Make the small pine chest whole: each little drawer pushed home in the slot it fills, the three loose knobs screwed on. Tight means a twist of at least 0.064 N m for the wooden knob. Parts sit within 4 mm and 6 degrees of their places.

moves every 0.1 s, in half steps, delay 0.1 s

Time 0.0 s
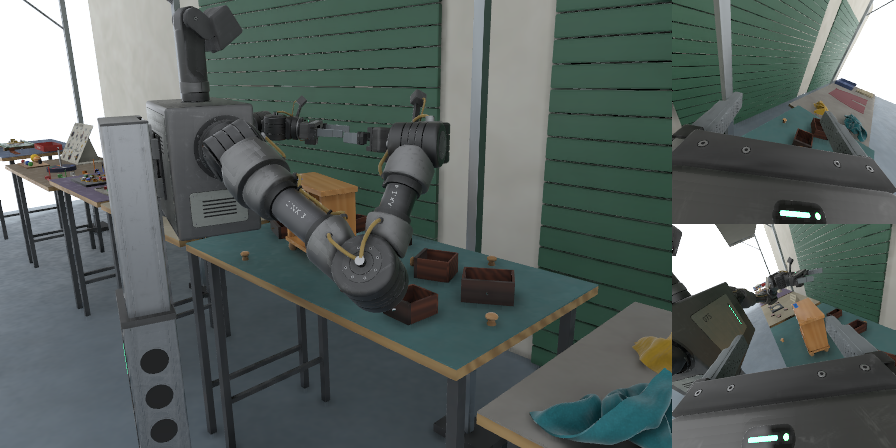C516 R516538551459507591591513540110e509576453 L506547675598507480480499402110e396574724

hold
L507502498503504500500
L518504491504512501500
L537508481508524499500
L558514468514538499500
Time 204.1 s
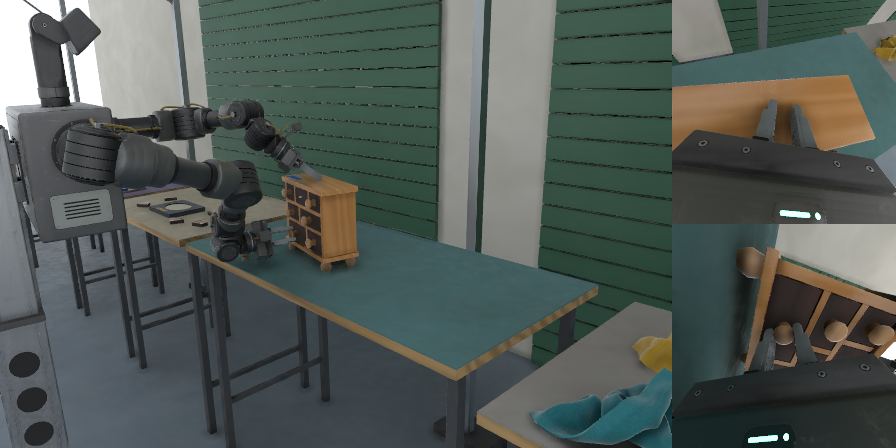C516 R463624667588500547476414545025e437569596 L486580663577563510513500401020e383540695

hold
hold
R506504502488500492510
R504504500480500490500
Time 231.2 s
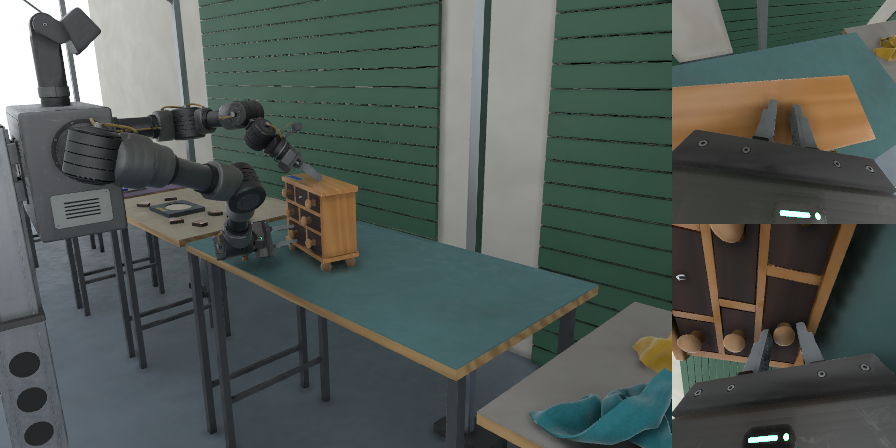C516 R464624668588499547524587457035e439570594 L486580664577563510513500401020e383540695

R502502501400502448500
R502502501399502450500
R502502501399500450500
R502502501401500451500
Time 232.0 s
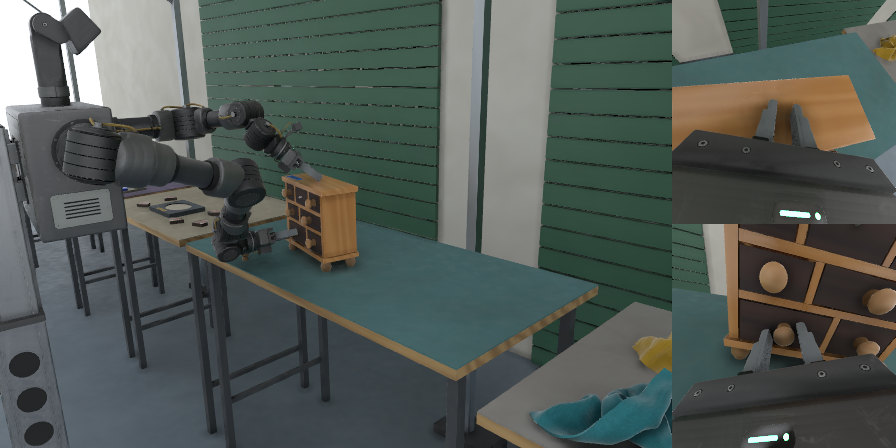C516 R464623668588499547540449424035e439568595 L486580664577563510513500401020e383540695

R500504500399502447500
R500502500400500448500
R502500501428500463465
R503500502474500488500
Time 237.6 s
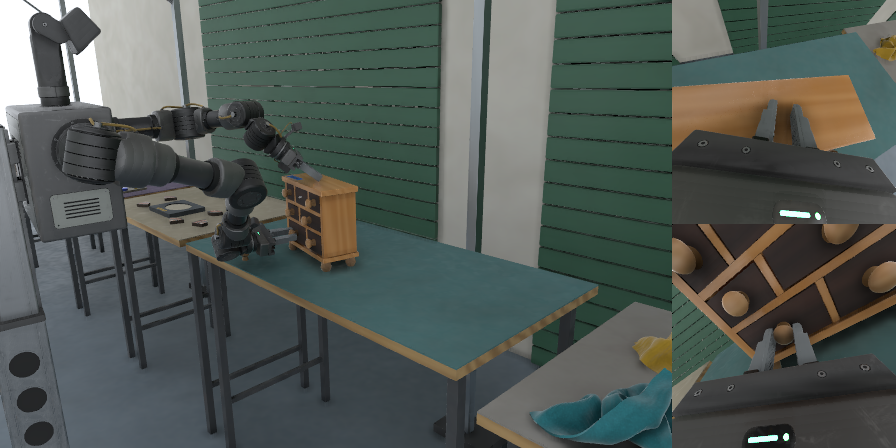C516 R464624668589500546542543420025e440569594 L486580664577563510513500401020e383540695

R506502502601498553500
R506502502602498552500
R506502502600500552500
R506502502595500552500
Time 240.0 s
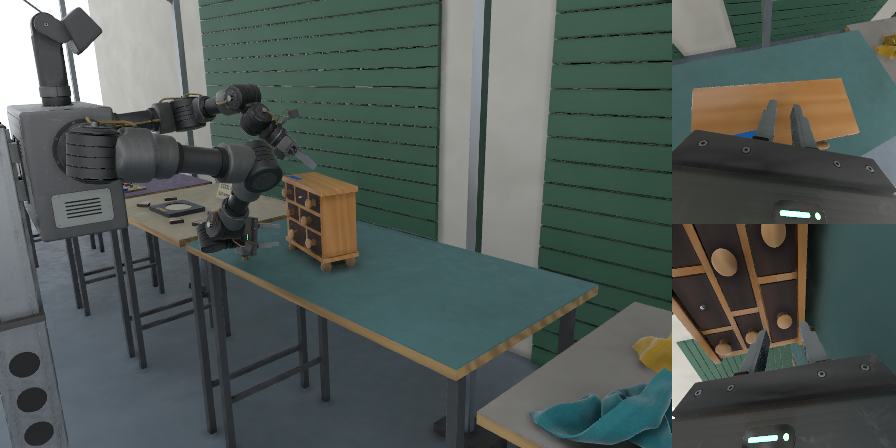C516 R452621656576521561493597475043e452555586 L480572664572568512516500401020e383532695

R504460434438450486500 L415516495495478530500e501432484
R509452430441446481494e567438362 L418522495494472532505e506432473
R516444427446444477500e555432359 L423530494496470533500e508436465
R518436431451440473494e539424361 L430534491496468533511e511438457
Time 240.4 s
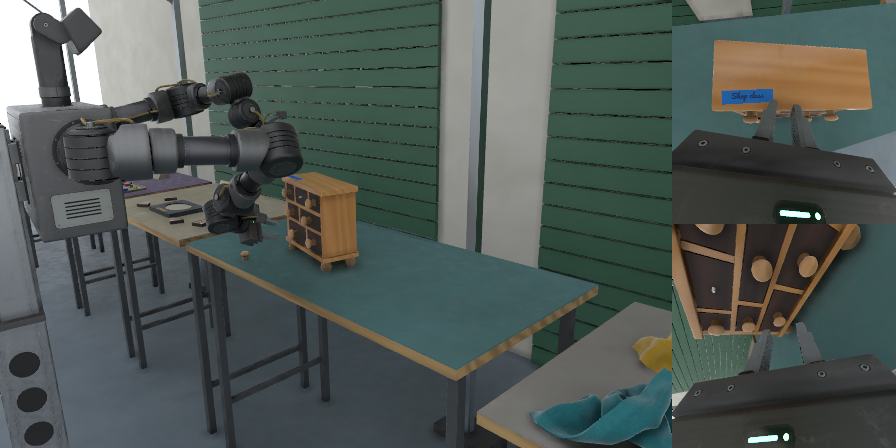C516 R453613643557543570517577439034e467543562 L464574663556581518529501404020e383520692

R518430438456436469500e524426359 L433534490495466530500e512446455
R520424451459432467494e512422367 L434536491494462527506e512456455
R523420467468430465500e499420387 L435542489494460525500e514472459
R529422495474430467500 L437548491492460523506e514486466
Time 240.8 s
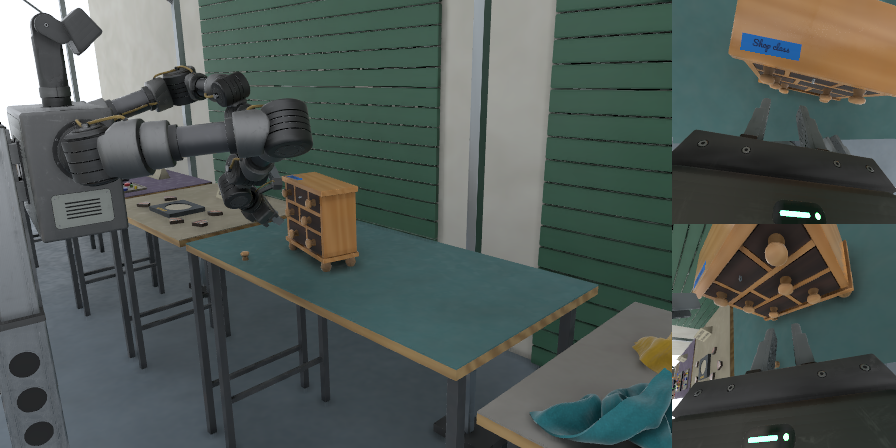C516 R456599630536556574559548435022e472527535 L451582662534591526550506414037e385509684

R538424527479430465500 L438556493490458522500e513494473
R546430558486432467500 L440562497490456520500e509500482
R555438585491436470500 L442570498488458516500e505508496
R564450600493442474500 L447576501485460512500e500516512
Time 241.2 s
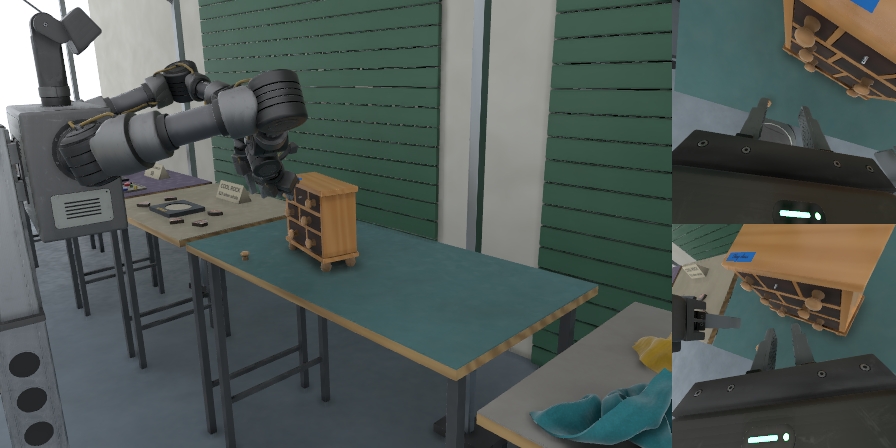C516 R464584634514562577592522466022e470514525 L439592660512596527572510431043e388507679

R568460608496450476500 L453580506483464508500e495520523
R563470605500458481500 L460582510481470504503e491532537
R558480594500468486500 L468582513478474500500e485550552
R546494572499478490500 L475582513477478499500e480564561
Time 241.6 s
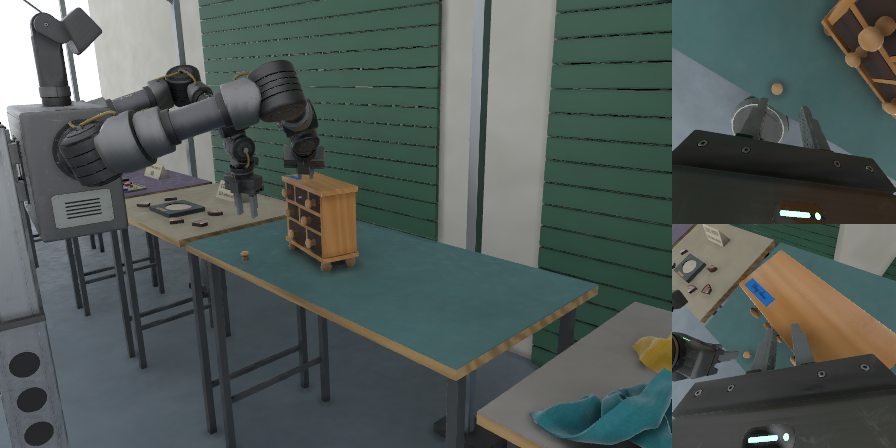C516 R479575657494564577600504505022e468511547 L428610661500599516588508453044e386514686

R529514547500488493500 L482578512478482498500e477576561
R515526521502494497500 L488570511482488498500
R506532506 L494560506489494498500
R501532498500500500500 L496546502494498498500
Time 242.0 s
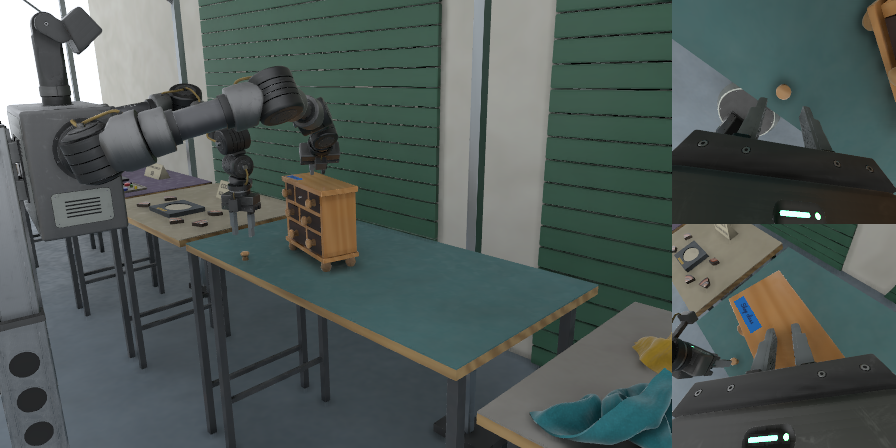C516 R484576666490564576599500513022e467514554 L425624663499600503592501462046e383525694

R499526497 L500530500
R500516500 L500516500
L500508500
hold
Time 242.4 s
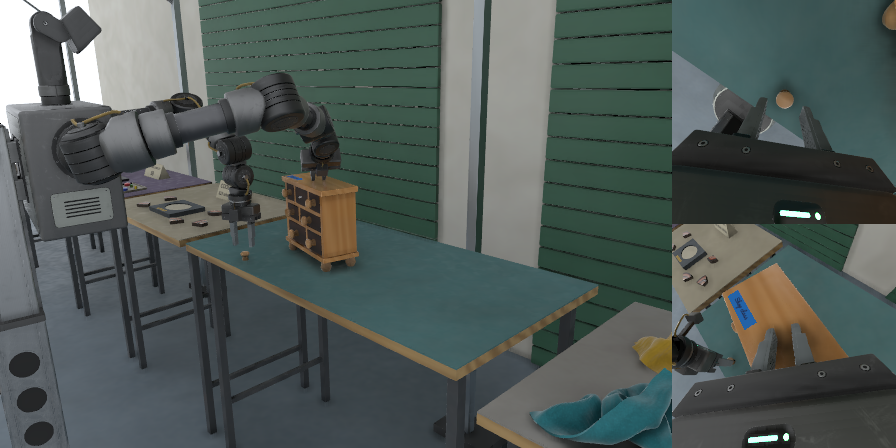C516 R484580665490564577599499514022e467517555 L424631663500600500593500463046e382531696

hold
hold
hold
hold
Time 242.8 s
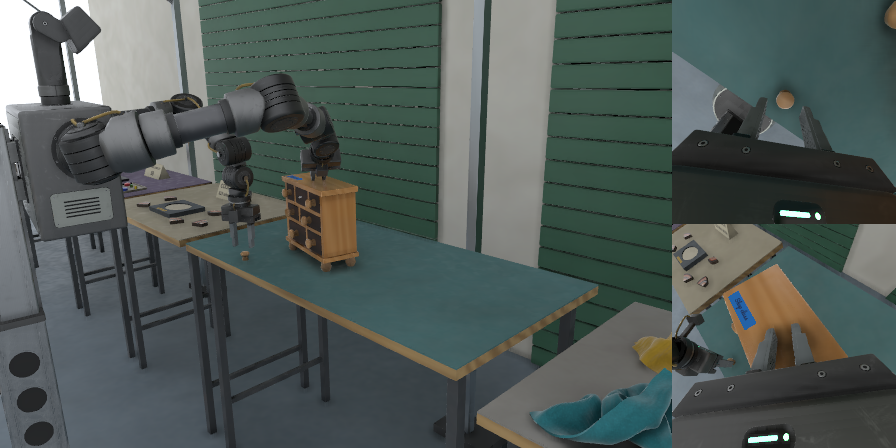C516 R484580666490563577599500514022e467518555 L424632663500600500593500463046e382532696

L503500502
hold
hold
hold
L503510499
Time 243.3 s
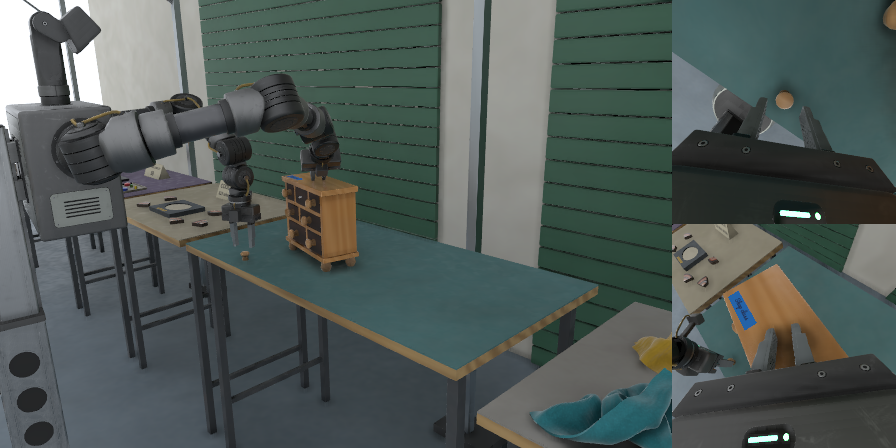C516 R484580666490563577599500514022e467518555 L424632664500600500593500463046e383532696

L504520500
L504532500
L504536500502498501500
L502536501
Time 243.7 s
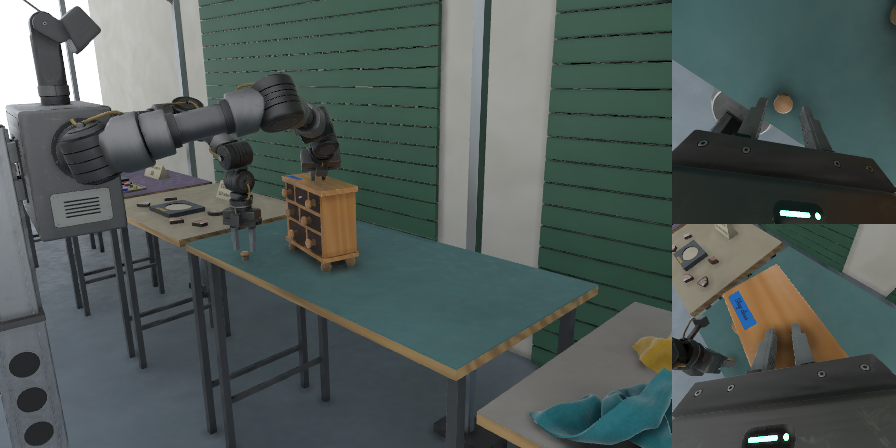C516 R484580666490563577599500514022e467518555 L425636663500600500593500463046e383534695

L502528501
hold
L500506500
hold
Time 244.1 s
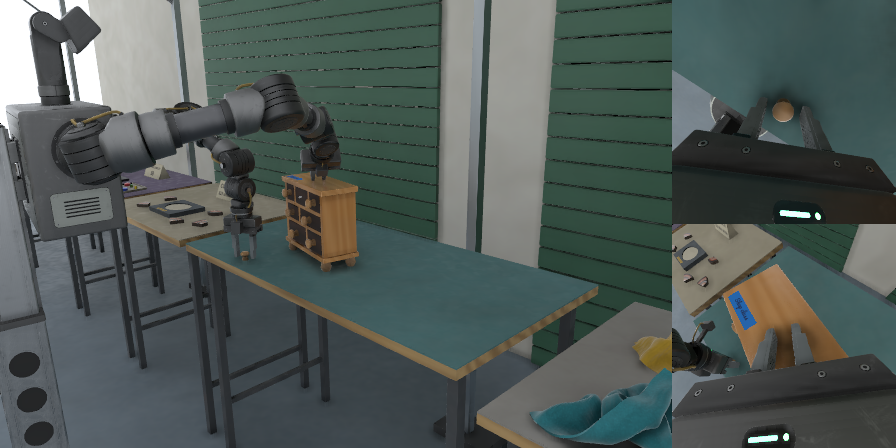C516 R484580666490563577599500514022e467518555 L425640663500600501593501464046e384538694

L502500501500500500460
L502500501500500500460
L502500501500500500460
L502502501500500500460
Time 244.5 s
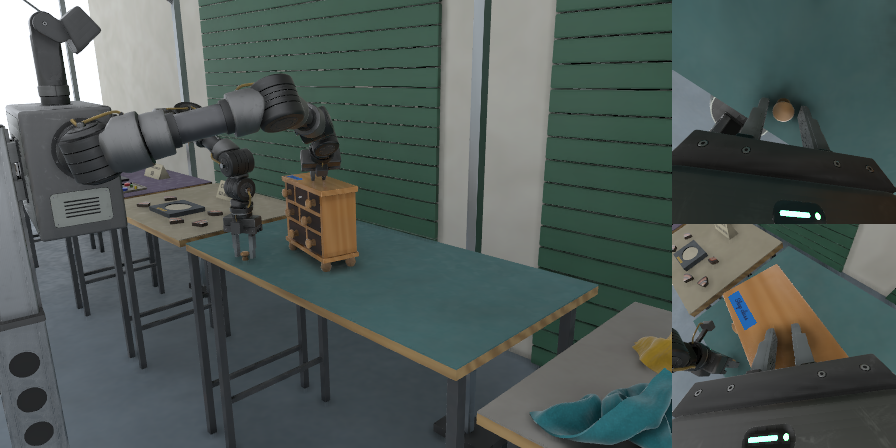C516 R484580666490563577599500514022e467518555 L425640663500600501593500464035e384538694

L502502501500500500472
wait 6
L502504501
hold
hold
L502486501
L501470503497500501500
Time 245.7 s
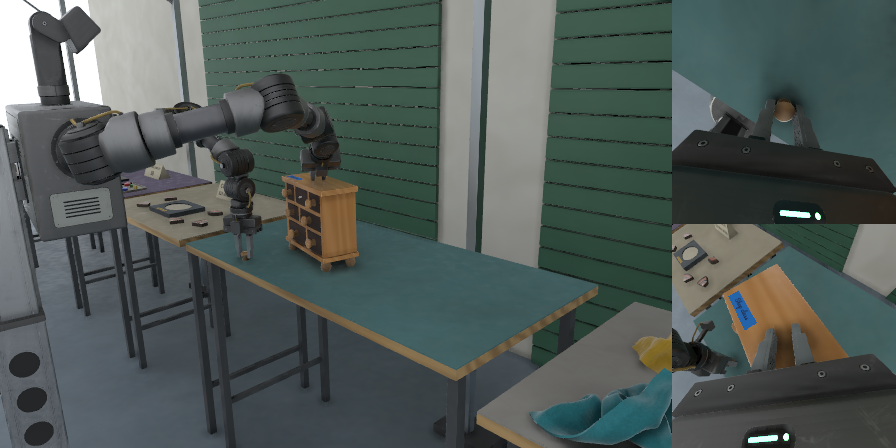C516 R484580666490563577599499514022e467518555 L425640663500600501593500464025e384538694

L496462507496496500500
L487466513493490496500
L470476524485476490500e441488566
L456488536475462484500e403504599
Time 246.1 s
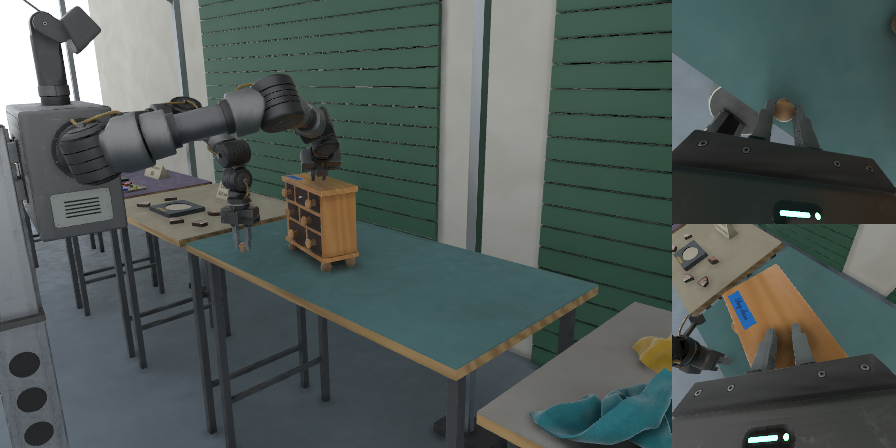C516 R484580665490563577599500514022e467518555 L423633665502600497595497468025e381534698

L447490538465450480500
L448484533460444477500
L455478526457444477500
L464472515455446478500
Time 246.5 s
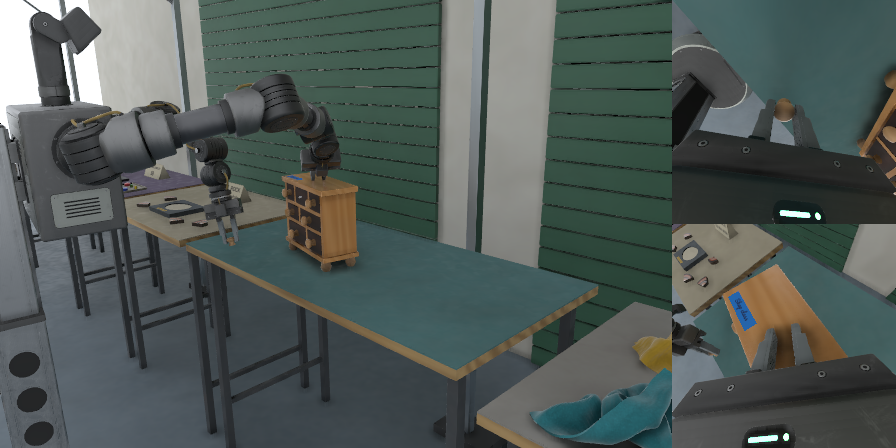C516 R484580666490563577599500514022e467518555 L413630672521595478598480506025e358537718

L474466507454446480500
L482462503453446481500
L487458499450448482500e381532523
L493456496447450483500e391532513
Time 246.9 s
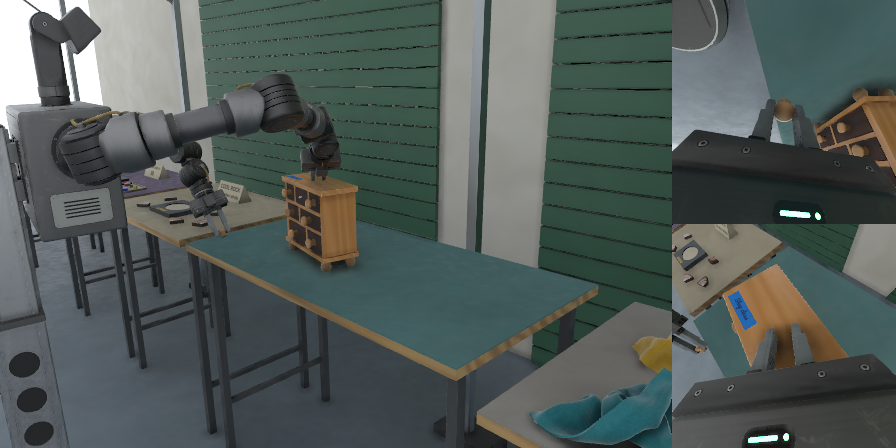C516 R484580666490563577599500514022e467518555 L407623673546581462584476549025e329545730

L500454493444450483500e403532507
L505452492442452487500
L511450490439454487500
L515450488437456488500
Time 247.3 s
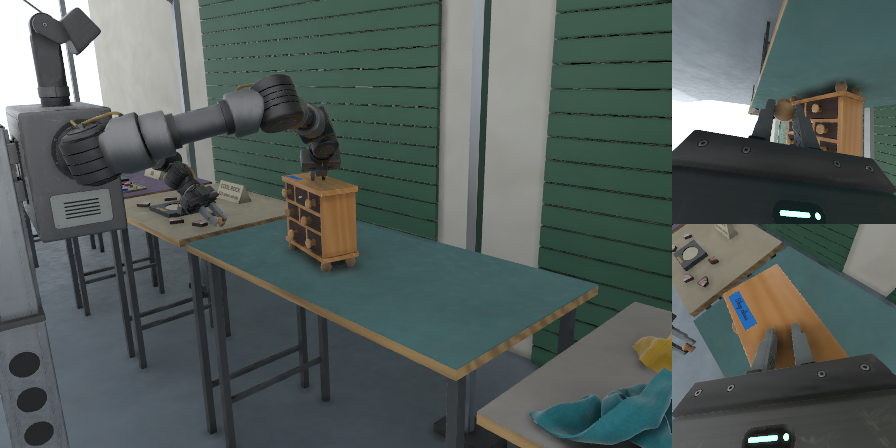C516 R484580666490563577599500514022e467518555 L407613671568558455559494580025e310551732

L519452489435458489500
L524452489432458492500
L530452491431460493500
L533454490431462493500e506542490
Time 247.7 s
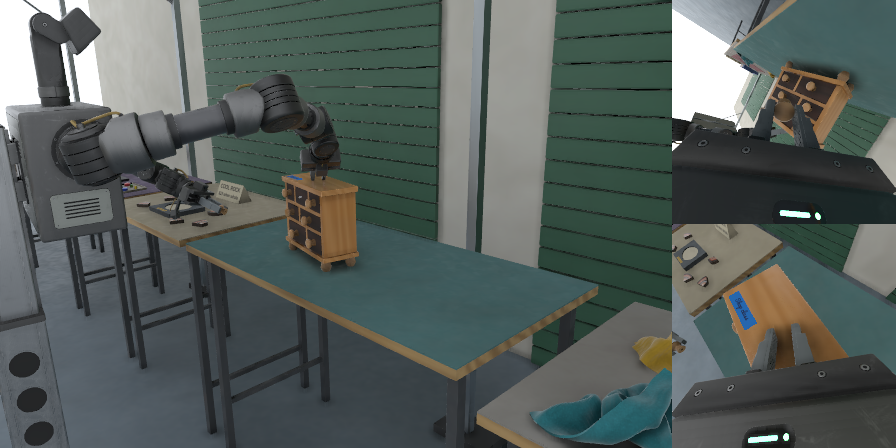C516 R484580666490563577599500514022e467518555 L410603669584532457533532589025e301559730

L535458489431464493500
L539462492428464494500
L542464494425466495500
L544466495423466494500
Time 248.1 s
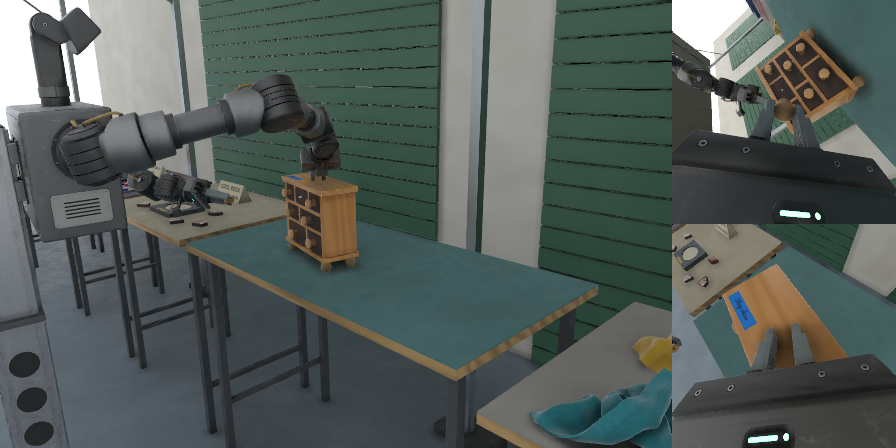C516 R484580666490563577599500514022e467518555 L417594667595510470515571569025e304568727

L545472493423468494500
L548476493422470495500
L552480493422470495500e568584446
L553484491423470494500e574588433
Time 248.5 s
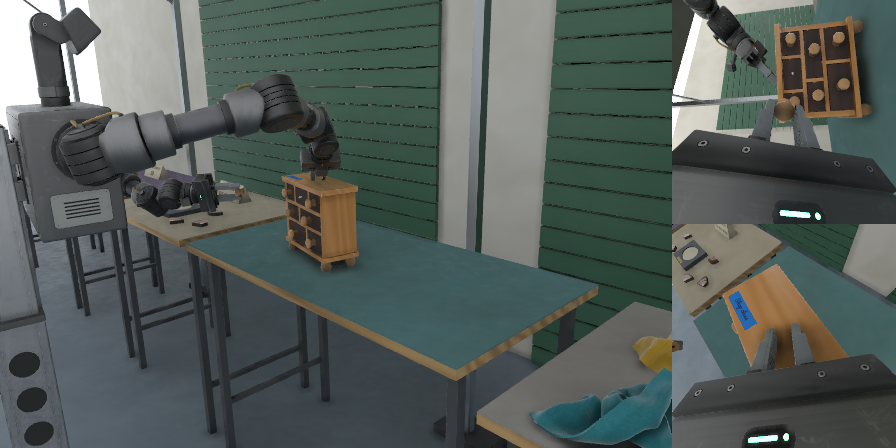C516 R484580666490563577599500514022e467518555 L426588666599495490507597524025e313584720

L554490490423472491500e577592417
L554496487423472491500e577590402
L556502484421472490500e579586389
L558506480420474487500e580578375
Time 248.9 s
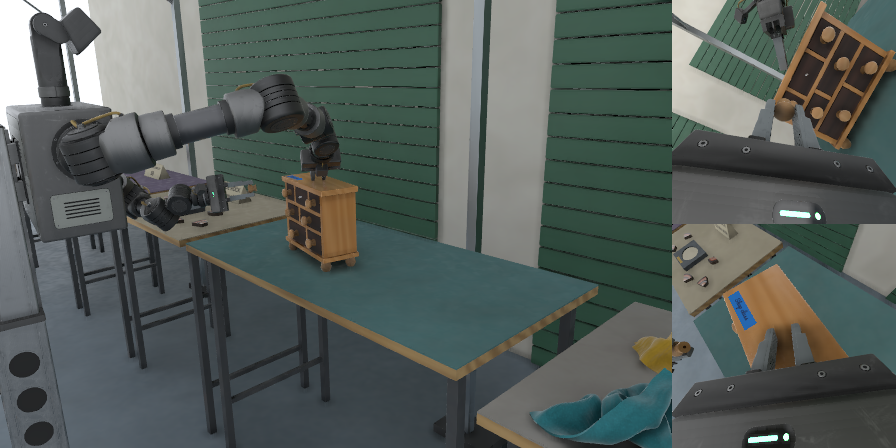C516 R484580666490563577599500514022e467518555 L437586664599490513513595472025e328602705

L558512476422474485500e577566369
L558516469420476484500e574556360
L557520463422478481500e558552343
L556524460425478480500e546544337
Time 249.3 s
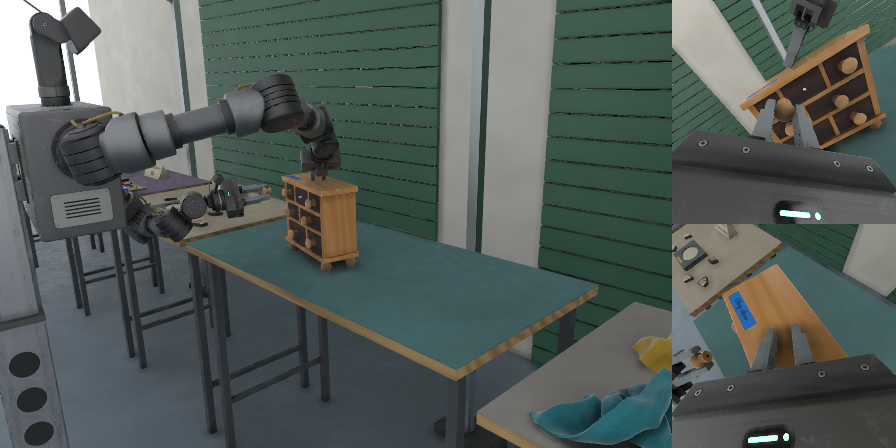C516 R484580666490563577599500514022e467518555 L448589658594494535530564429025e343615679

L550524466440482483500e531528359
L545518474456488486500e527510403
L540512493475494491500
L535506508
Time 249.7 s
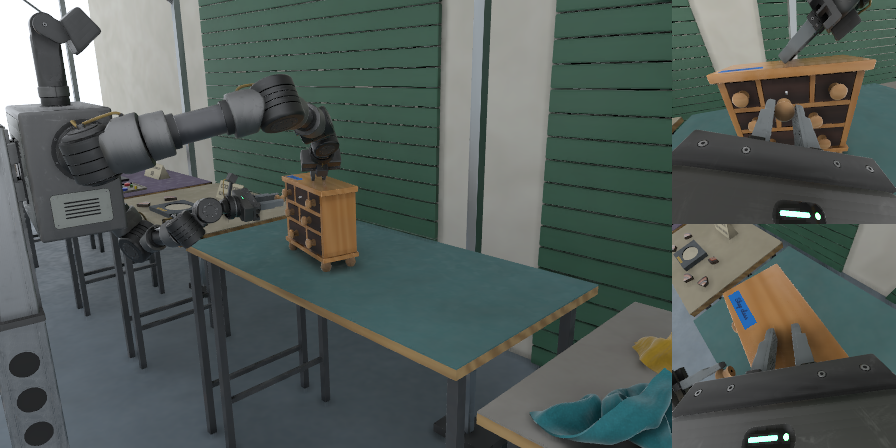C516 R484580665490563577599500514022e467518555 L457593652589499546545529415025e350621652

L523502512
R500516500
hold
hold
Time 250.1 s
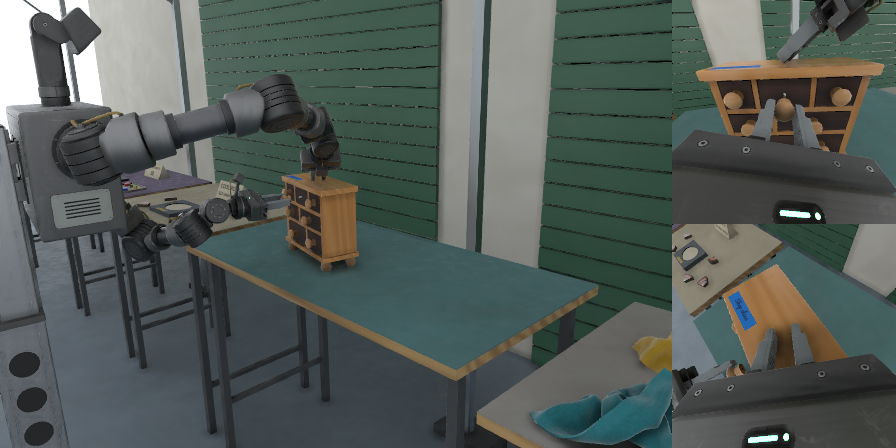C516 R484580666490563577599500514022e467518555 L461593654588500547545526415025e353620651

hold
L511502505
L518500509
L526500512499502502500
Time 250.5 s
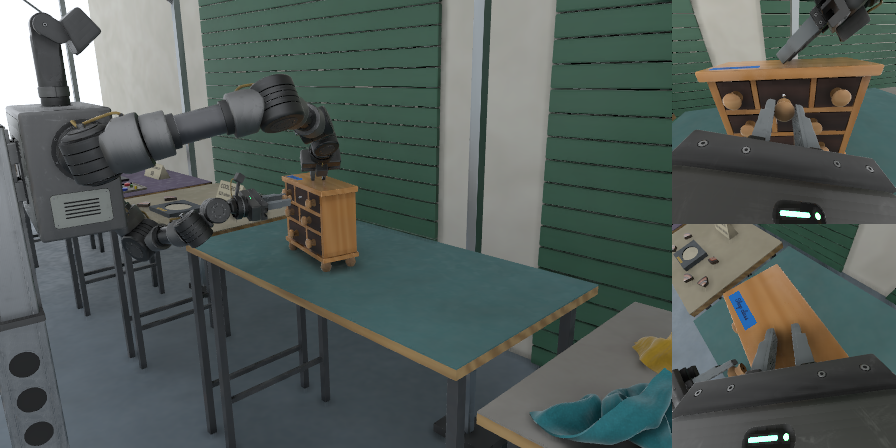C516 R484580666490563577599499514022e467518555 L462593654588500547545526415025e353620651

L529502514
L525502513
L519500512
L513500509
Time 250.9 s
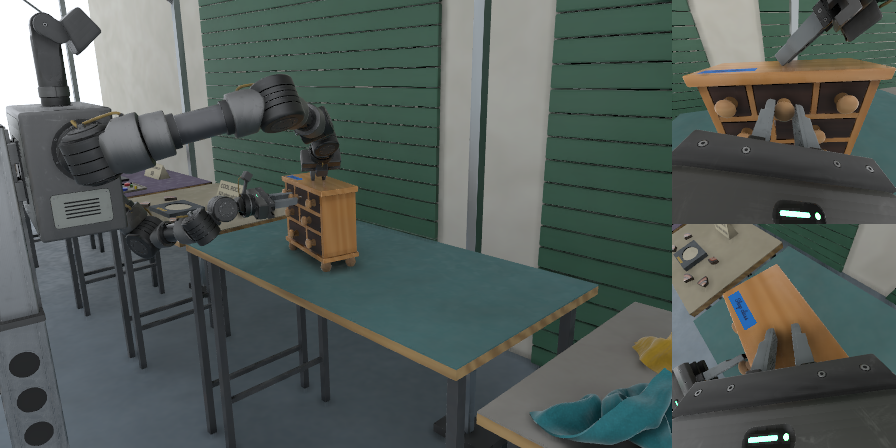C516 R484580666490563577599500514022e467518555 L467593656589500546544526414025e356618653

L512502508
Le505496508
hold
hold
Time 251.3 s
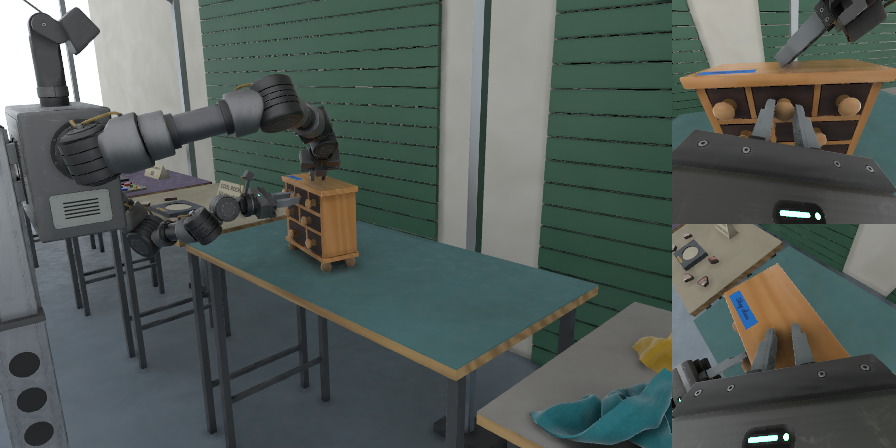C516 R484580665490563577599499514022e467518555 L467593657589500546544526414025e357617653

L507502504
hold
L508500503
hold
L509502501
L509504501
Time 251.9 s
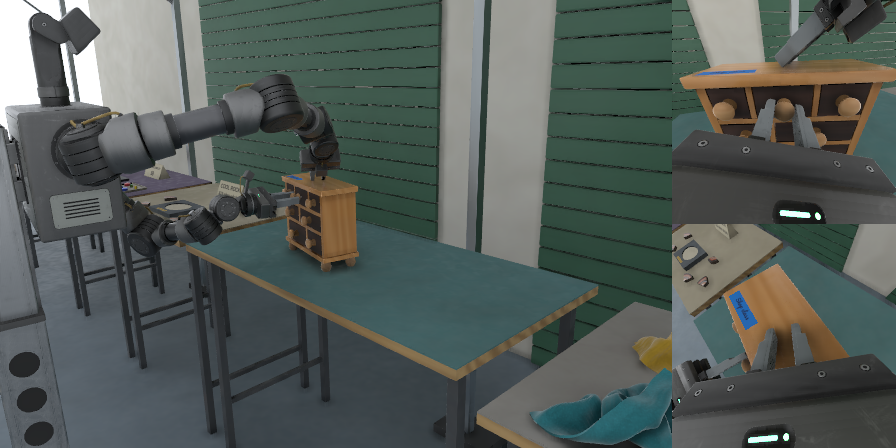C516 R484580666490563577599499514022e467518555 L467593657589501546544526414025e357617653

hold
L508506503
L507506504
L507508504
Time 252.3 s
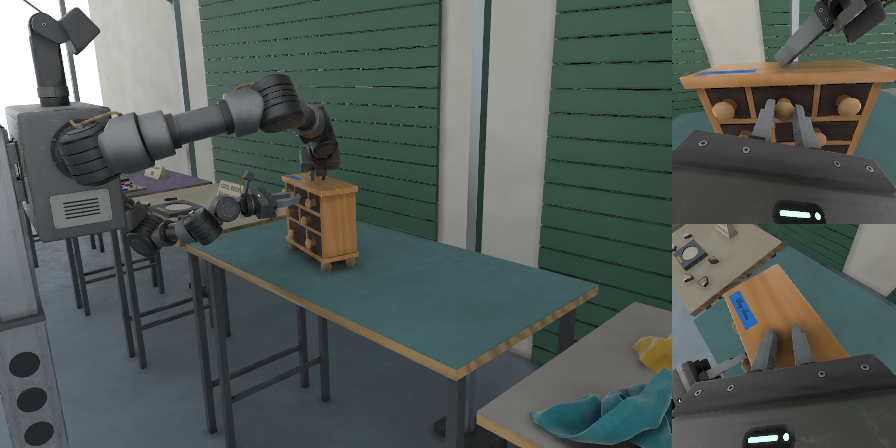C516 R484580666490563577599499514022e467518555 L467593657589500546545526414025e357617653

L506506506
L505506508
L503502507
L502500504
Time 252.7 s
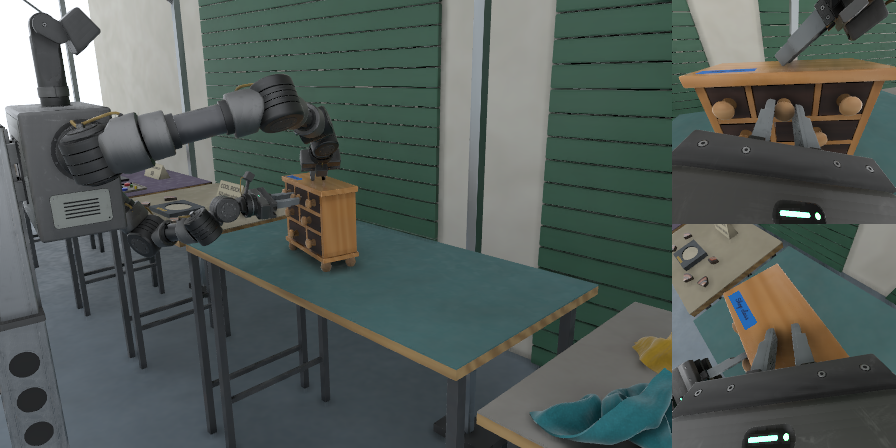C516 R484580666490563577599499514022e467518555 L468593657589500546544526414025e357617654

L502498504
L503496502
L503498499
L504498498
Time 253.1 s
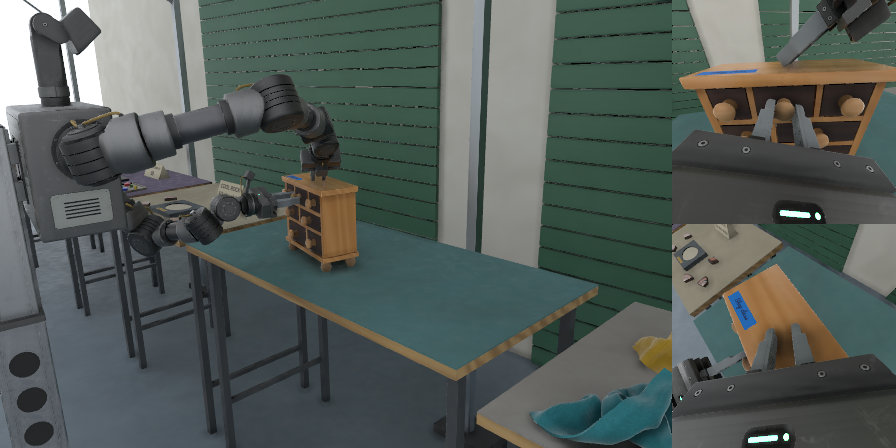C516 R484580666490563577599500514022e467518555 L468593658589501546544526414025e357617654

L504500498
L504502498
L503504499
L502506504
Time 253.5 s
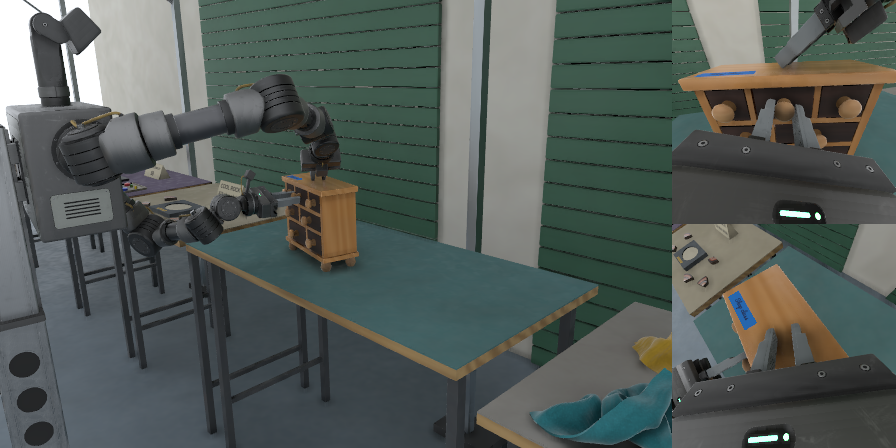C516 R484580666490563577599500514022e467518555 L468593657589501546544526414025e357617653

hold
hold
hold
L505502503
L508502503505500503500
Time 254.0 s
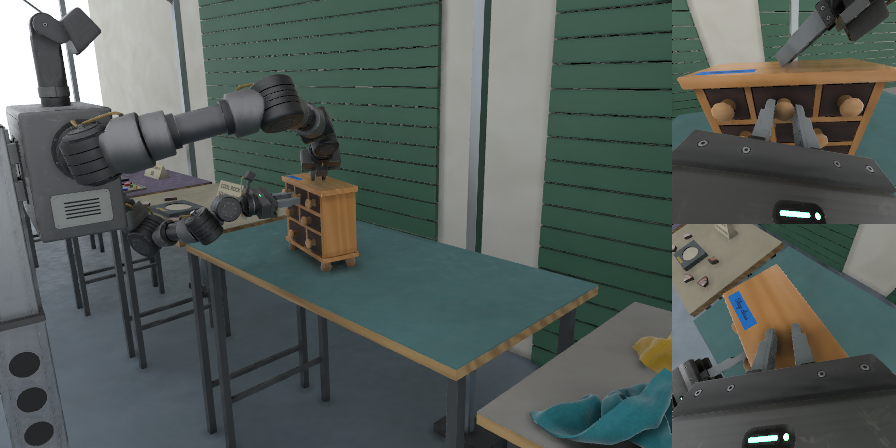C516 R484580666490563577599500514022e467518555 L468593657589500546544526414025e357617654

L508500503537500519500e510488521
L504500500575500539500e517480537
L503502502596502550500
L503502502600502552500e517476540
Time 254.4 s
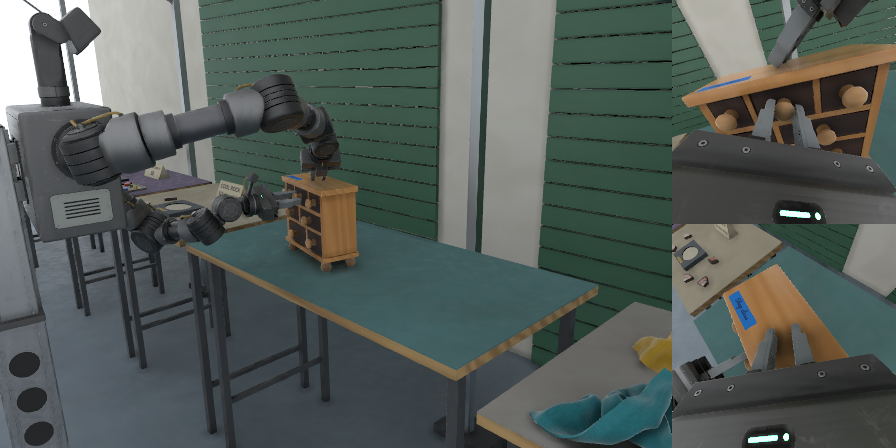C516 R484580666490563577599500514022e467518555 L469593657589500546539553425025e359615657

L503500502600500552500
L504500500601500553500e522472536
L503500502601500553500
L503500502600502552500e510486518
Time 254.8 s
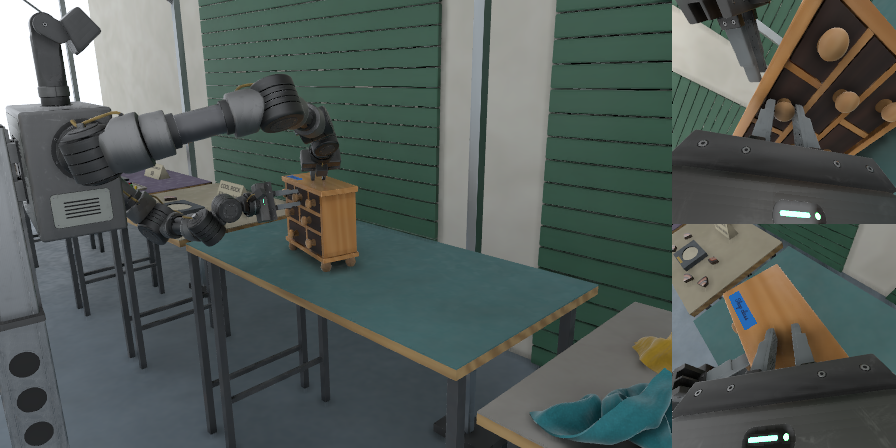C516 R484580666490563577599499514022e467518555 L469593658589500546506599488025e364609666

L504502500600502552500e502496504
L504502500601500553500e500500500
L504502500601500553500e501500498
L504502500600500552500e499502497
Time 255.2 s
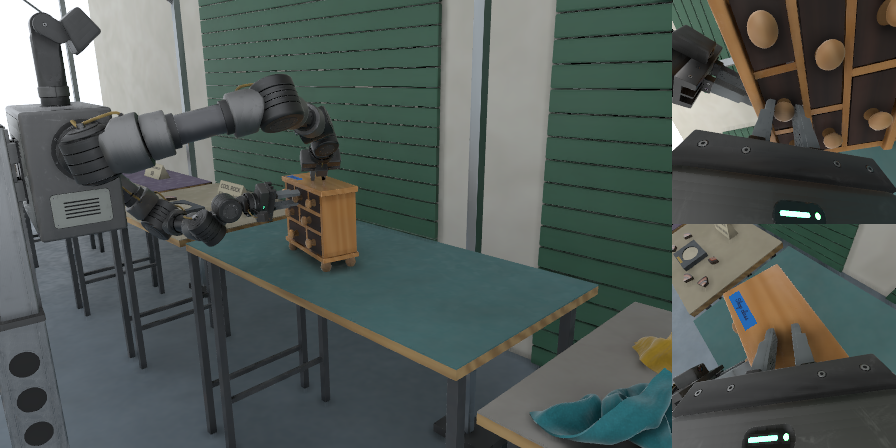C516 R484580666490563577599499514022e467518555 L469593658589500546475584548025e364609666

L504502500600500552500
L504502500600500552500e502500501
L504502500600500552500e500500500
L504502500601500553500e498502499
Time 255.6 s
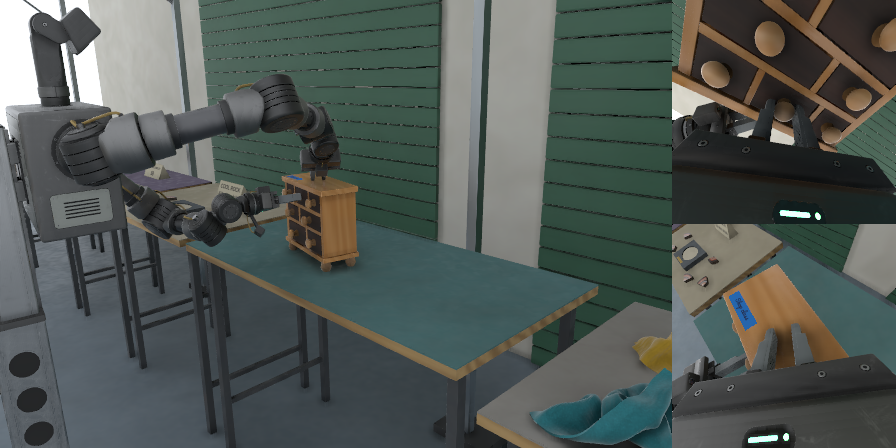C516 R484580666490563577599499514022e467518555 L469593657589500546455522587025e365608666

L504502500600500552500e498502496
L504502500600500552500e500500500
L504502500600500552500e502500501
L503502502601500553500e499500502
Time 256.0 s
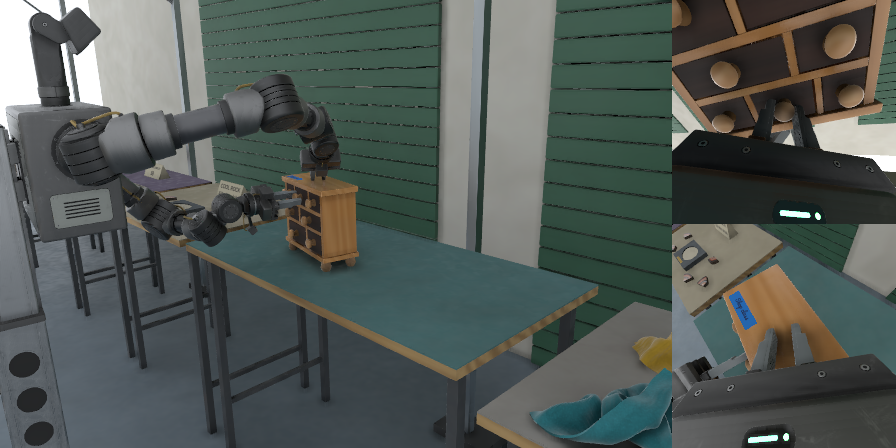C516 R484580666490563577599499514022e467518555 L469593657589500546464438570025e365608666

L503502502601502553500e500498504
L503502502600502552500e499498502
L503502502600500552500e498502499
L503502502602500552500e502500501
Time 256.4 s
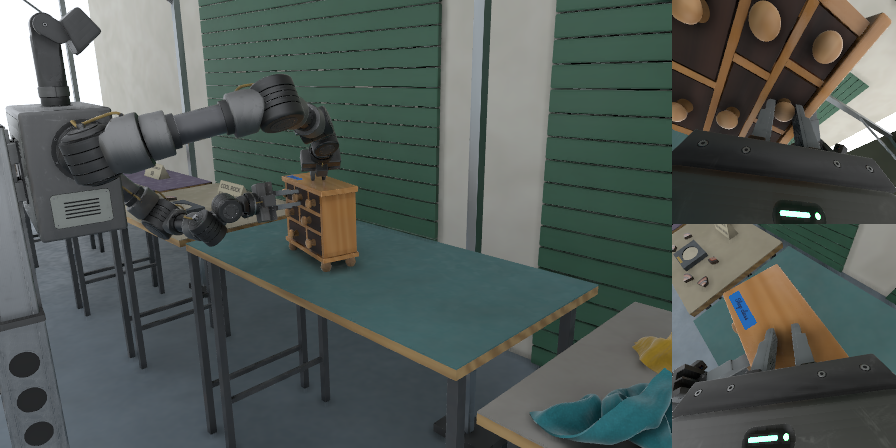C516 R484580666490563577599500514022e467518555 L469593657589501546491402519025e364608666

L503502502602500552500e499500502
L503502502601500553500e501498506
L503502502600502552500e500498504
L503502502600502552500
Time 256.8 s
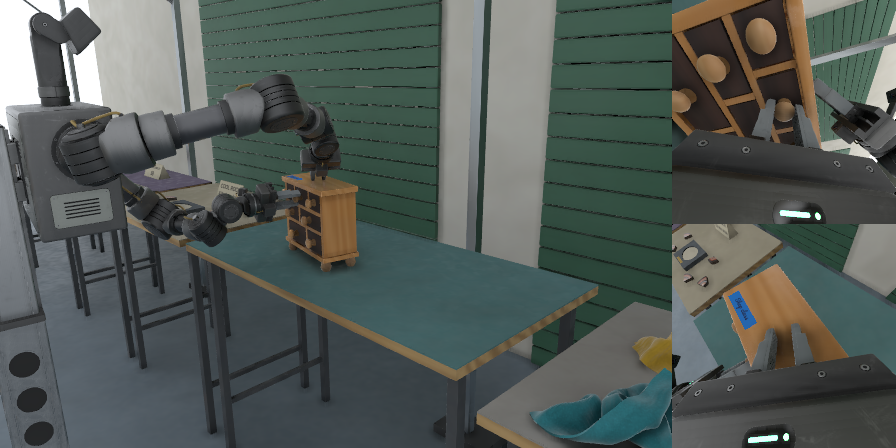C516 R484580665490563577599500514022e467518555 L469593657589500546526417451025e365608666

L503502502601502553500
L503502502595500549500
L503502502562500533500
hold
